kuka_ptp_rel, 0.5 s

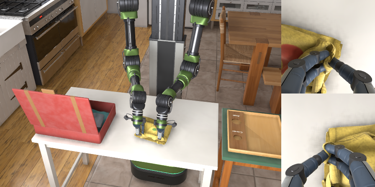R joints -21 12 78 -10 -60 -153, 542 -40 44, -15 7 -99, -99 2 15, 0, tips 0 -7 146, 12 3 147, -12 4 147. L joints -17 10 80 -9 -60 -156, 546 80 44, -15 -7 -99, 99 5 -15, 0, tips 0 7 145, 12 -6 147, -12 -4 146. Torso joints 713. Base. Camera 1838 304 1232, -80 -21 -56, -24 97 -1

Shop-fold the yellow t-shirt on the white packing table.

R: PTP_REL {A1 2.20, A2 7.28, A3 -10.91, A4 6.58, A5 -5.11, A6 -6.63}
L: PTP_REL {A1 1.22, A2 8.69, A3 -12.87, A4 2.54, A5 -5.88, A6 -0.26}
L: GRIP(0.6)
